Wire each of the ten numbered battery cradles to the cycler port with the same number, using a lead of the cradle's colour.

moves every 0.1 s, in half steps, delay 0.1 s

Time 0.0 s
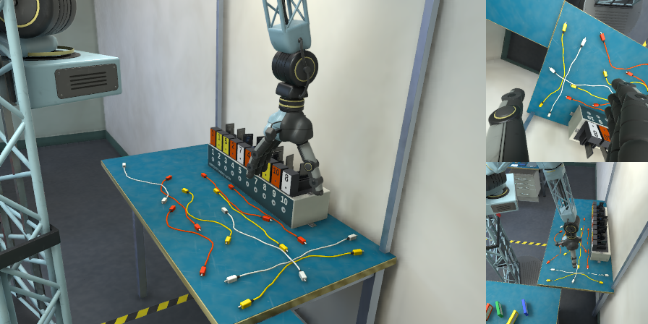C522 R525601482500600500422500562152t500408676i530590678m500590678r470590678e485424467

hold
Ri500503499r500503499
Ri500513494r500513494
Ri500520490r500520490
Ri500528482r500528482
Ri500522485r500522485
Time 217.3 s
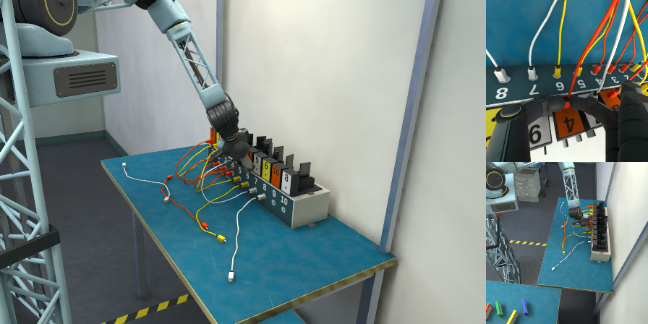C522 R498639594526580554440470574007t500484657i530605672m500514661r470595676e421488585

R492500497
R489492492t500499499m500502500
R482480484t500498500i500502499m500502500r500504498
R471466486499496502500t500497500i500510493m500502500r500515492
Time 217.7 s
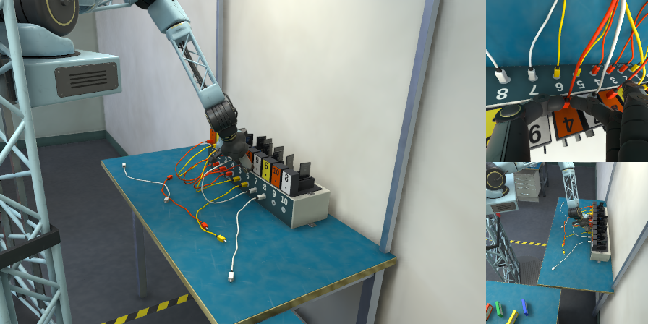C522 R497638594526580554440470574008t500484658i530606671m500515661r470595676e420487586

R459464495497490500500i500512491r500517491
R437478518494482501500i500512491m500501499r500516490e450474507
R417498538492476501500r500514490
R403512553492472501500i500509493r500513490
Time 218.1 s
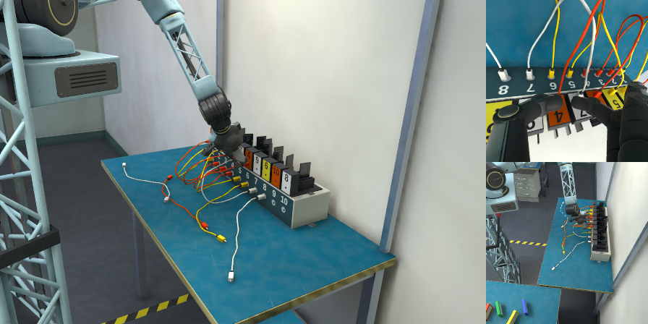C522 R489632593522581554435471570013t500481658i530614666m500517661r470611668e414481586

R401518556492472501500i500508493r500509493
R401522556493472500500i500505495r500506495e427502511
R400520557491472498500i500503497e424504508
R400522557491474498500e426504505
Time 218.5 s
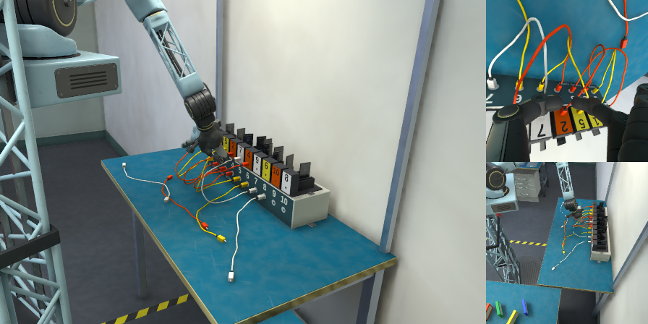C522 R468636604511584553422474558013t500481657i530623658m500517660r470623658e400480588

R401520556493474500500e433502503
R401520556493474500500e434502501
R401520556493476500500e436502499
R400522557494476498500
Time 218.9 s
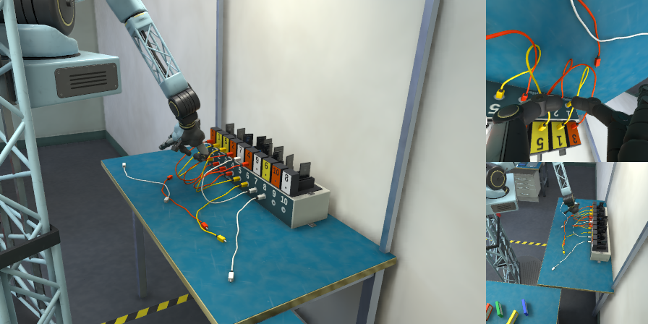C522 R448640616503587549413478543013t500481658i530624657m500517660r470624657e385481589

R401522556492476497500
R400520557492476497500
R401520559494476498500
R400520557495476496500e449510495
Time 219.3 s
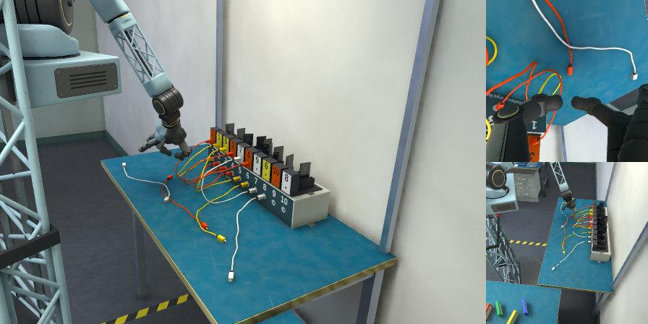C522 R424645629496590544405483527013t500481658i530624657m500517660r470624657e371481588

R401522556494476495500e448512493
R399520555494474495500e455512494
R400520557494472495500e466510495
R403520557494472495500e471512496
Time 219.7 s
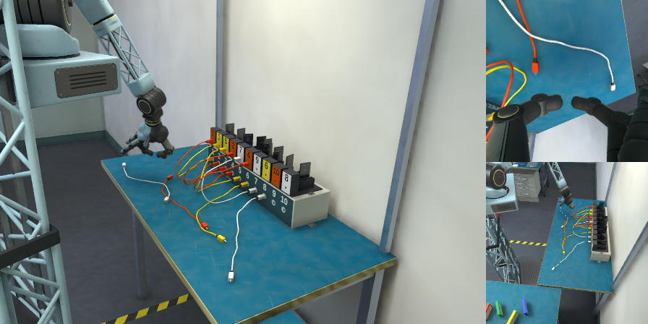C522 R406649639492592539402486512013t500481658i530624657m500517660r470624657e363483587

R400520557494472495500e475514496
R402522554494472495500e475520496
R408522553496472495500
R422524544496476495500
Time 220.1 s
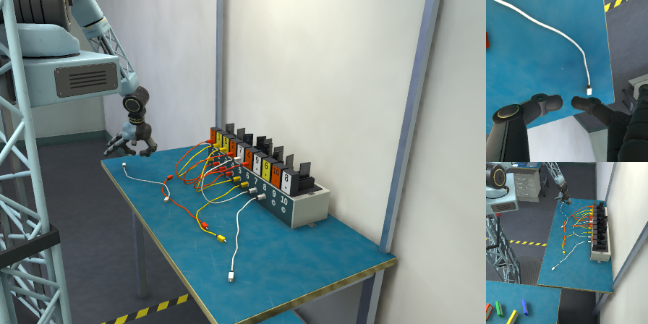C522 R385653651488594533401490493013t500481658i530624657m500517660r470624657e357487586

R435524537498480496500
R459532522497488498500
R479532512500494500500
R495522504
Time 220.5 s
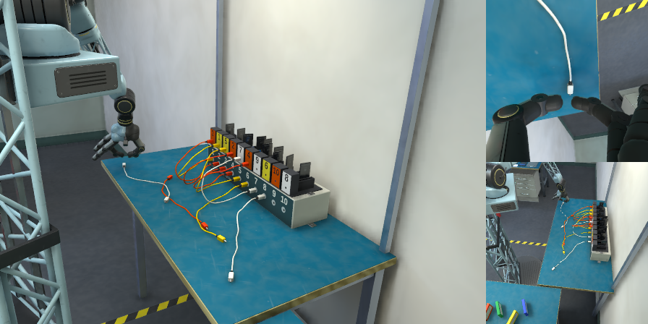C522 R372659658487595529402493479013t500481658i530624657m500517660r470624657e353494586

hold
R502498501500500500500
hold
R500500500
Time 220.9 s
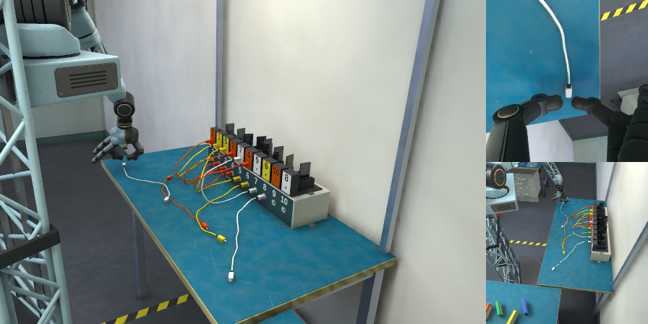C522 R371662659487595529403493478013t500481658i530624657m500517660r470624657e353497586

R501502498502500501500
R500504497506498505500
R498508496513494510500
R499514494518492513500
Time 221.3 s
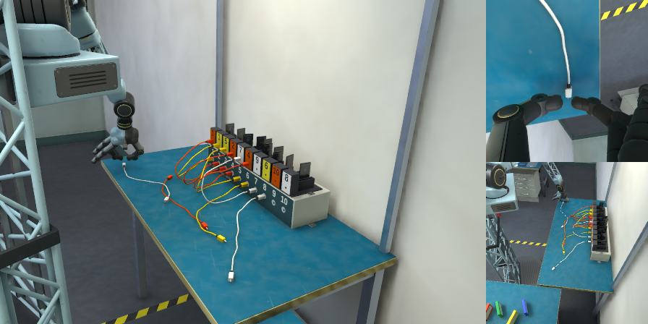C522 R371662659485594530403492478013t500481658i530624657m500517660r470624657e354497586

R499518494521492516500
R498522496521492516500
R498526496520492513500
R500526497
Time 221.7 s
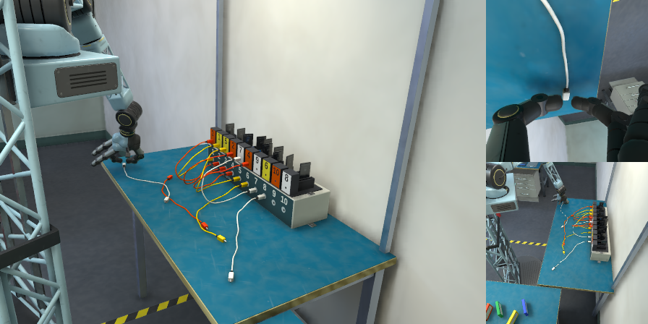C522 R370666658475588541405486471013t500481658i530624657m500517660r470624657e358501588

R500524497505498504500t500501500m500498500
R500514500t500505500m500495500
R501510498
R500502500m500495500
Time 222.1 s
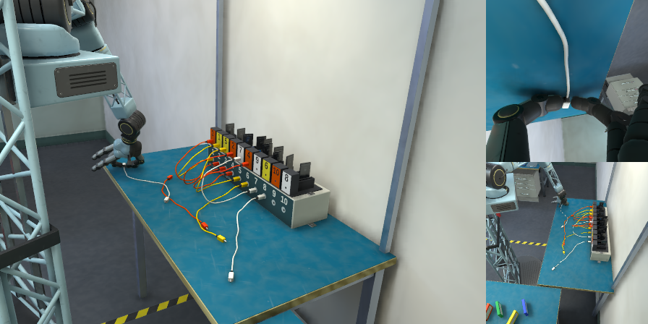C522 R370670658471584545407485468011t500482657i530624657m500516660r470624657e359507588

Rt500499500m500497499
Rt500504497i500495504m500490494r500496504
Rt500508495i500493506m500484490r500493506
Rt500510494i500492506m500482488r500493506
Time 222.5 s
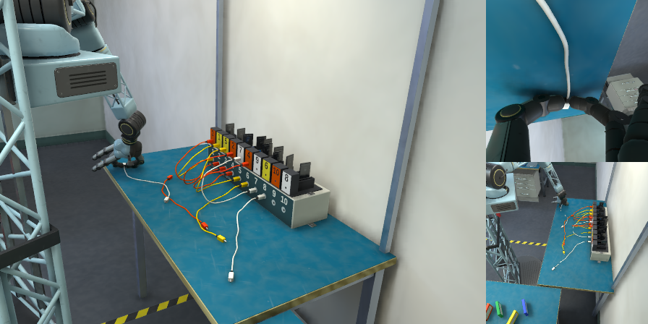C522 R370670658471584545407485468007t500484657i530624658m500514660r470624657e359507588

Rt500511494i500492506m500481488r500492506
R500498500i500492506m500482489r500492506
R500484500t500510495i500492505m500483490r500492506
R502468497502502501500t500508496i500492505m500486492r500492505
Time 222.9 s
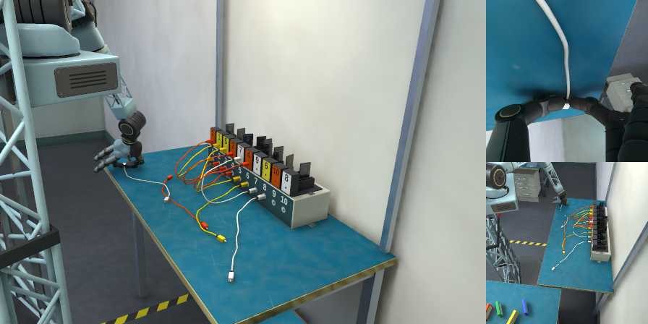C522 R370670658471584545407485468006t500484657i530613666m500513660r470613666e359507588

R512452484502508501500t500505498i500492505m500492496r500492505
R525446464499516502500t500504498i500492505m500494497r500492505e485444496
R539442447498524503500i500492505r500492505
R551444431499530504500t500505497i500491504m500493496r500492504
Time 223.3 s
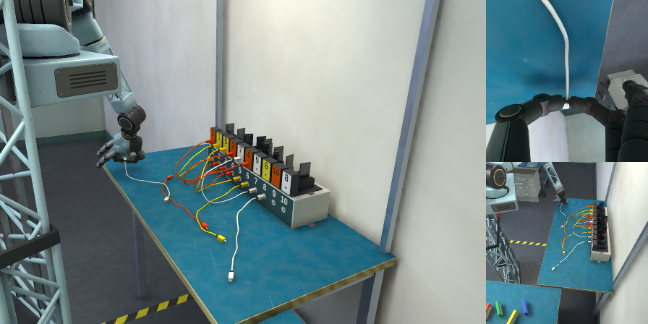C522 R373661654473584547405484475006t500483658i530603672m500513660r470604672e356495587

R561448421499534504500i500493503m500492496r500495502
R569456417499534504500t500506496i500495502m500491495r500497501
R574466418500530503500t500507496m500489494r500496501e508470499
R580474420500526503500m500488493e516482502
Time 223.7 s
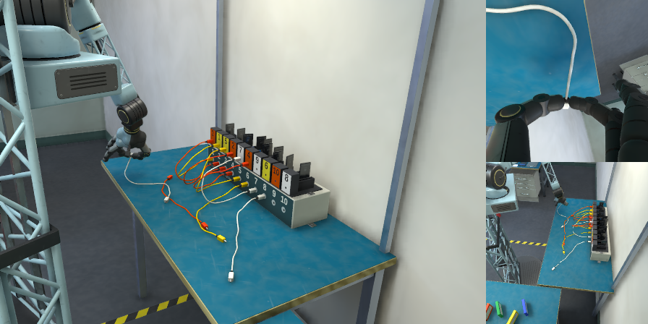C522 R386650638482583552402480498006t500483658i530595676m500513660r470598675e357485586

R583482419500522503500t500508495e524492505
R587486420500522503500
R589490421500520503500
R589492424502518501500t500507496m500490495
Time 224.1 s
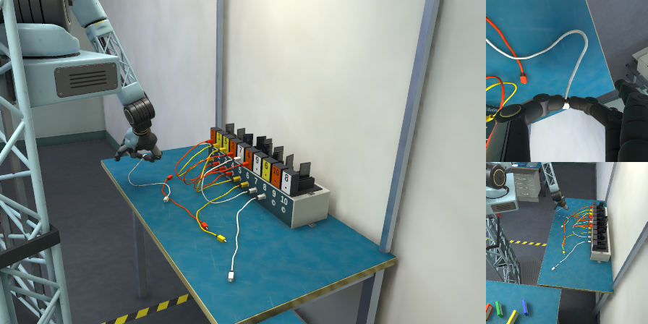C522 R401647623489583555403479512006t500484658i530595676m500513660r470594676e361484587

R589494424502516501500t500506496m500491495
R588496426499516502500t500504498i500499501m500495498r500500501
R591498425499516502500e561522508
R592498427502514501500
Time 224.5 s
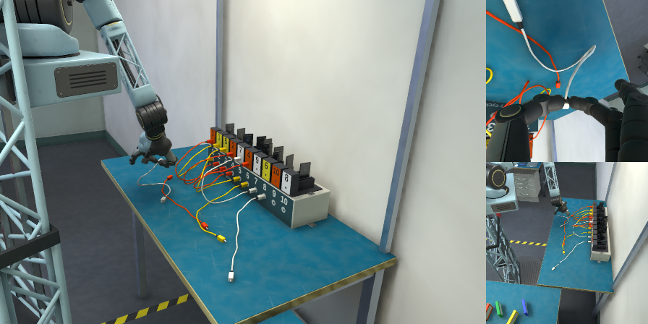C522 R420645608494582556406477524006t500484658i530595676m500513660r470594676e374486589

R591500425502514501500i500500499m500494497
R591500428502516501500i500501499r500501499
R592504427500516503500
R591504428500516503500e584530498
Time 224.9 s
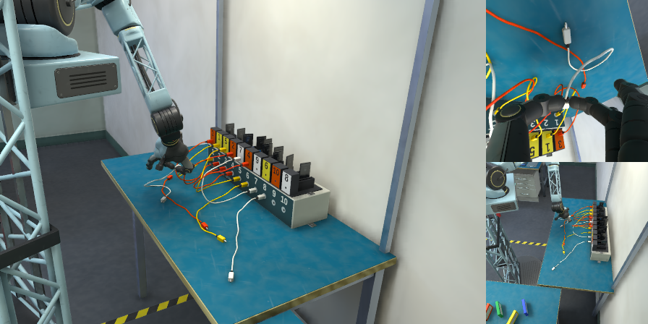C522 R441645591500582557409476535006t500484658i530594676m500513661r470594677e393492590

R593504429502516501500e581532495
R593506429500516500500e582532491
R594506431500518500500e588530486
R594510431502520501500e590532483
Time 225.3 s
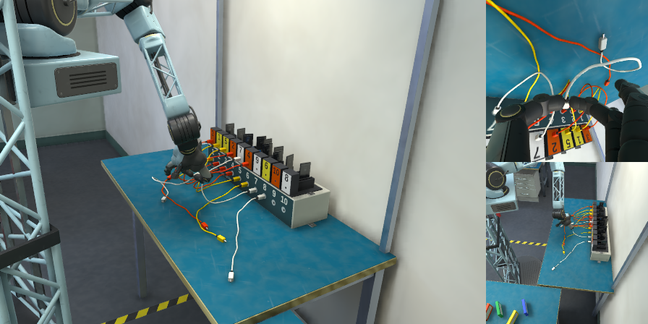C522 R457646578505582557414475544006t500484658i530595676m500513661r470595676e406497589

R595512433502522501500e592532477
R596516435502524501500e589532474
R595520439502526501500e586528472
R596526442503528502500e587530467
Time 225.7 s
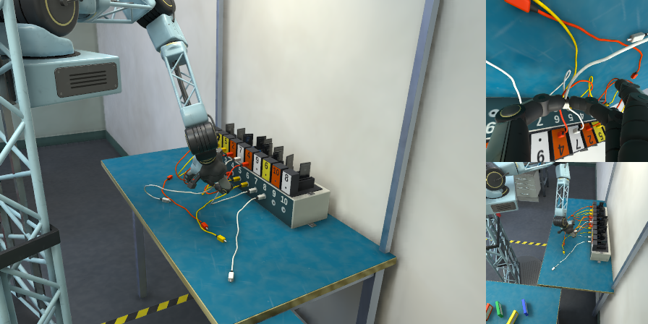C522 R477649564513581557421473556006t500484658i530595676m500513661r470595676e425503585

R594530448503530502500t500504497e580528467
R592532454503530502500t500505497m500491495e572526467
R579530461502528501500t500506497m500490495
R567526470502524501500m500489494r500499500
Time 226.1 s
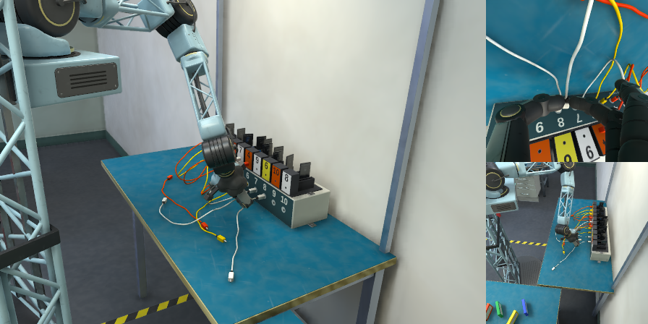C522 R497655553522580555435470570006t500484658i530595676m500513661r470595676e442510578

R549522484500516500500t500507496m500488493
R535520496501508498500t500508495m500487492
R517512500
R507504500500502500500t500506497i500499501m500490495r500500501
